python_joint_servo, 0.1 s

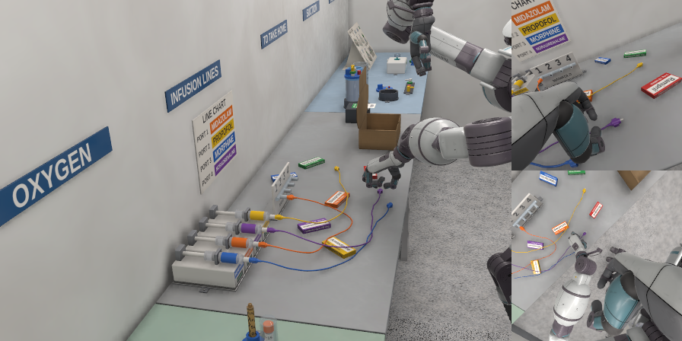R joints 147 47 -75 120 -50 86 6, 500 -9 488, 14 85 -50, -20 -47 -86, 16, tips 24 33 133, 26 83 135, 9 55 93. L joints 124 31 -110 123 45 -54 92, 609 -97 38, -8 -20 -98, -93 37 0, 6, tips 24 -39 133, 26 -77 135, 9 -54 93. Torso joints 412. Base. Camera 1225 1721 907, -9 -92 -38, -99 12 -7
right.servo_j([2.569, 0.827, -1.308, 2.091, -0.873, 1.503, 0.098])
right.gripper.move(0.016)
right.move_thumb(0.024, 0.033, 0.133)
right.move_index(0.026, 0.083, 0.135)
right.move_middle(0.009, 0.055, 0.093)
left.servo_j([2.161, 0.544, -1.926, 2.142, 0.784, -0.951, 1.609])
left.gripper.move(0.006)
left.move_thumb(0.024, -0.039, 0.133)
left.move_index(0.026, -0.077, 0.135)
left.move_middle(0.009, -0.054, 0.093)
torso.move(0.412)
base.move(0.000, 0.000, 0.000)

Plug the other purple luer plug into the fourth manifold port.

right.servo_j([2.574, 0.826, -1.306, 2.087, -0.871, 1.506, 0.098])
left.servo_j([2.168, 0.535, -1.939, 2.136, 0.778, -0.931, 1.620])
left.move_thumb(0.024, -0.039, 0.132)
torso.move(0.410)
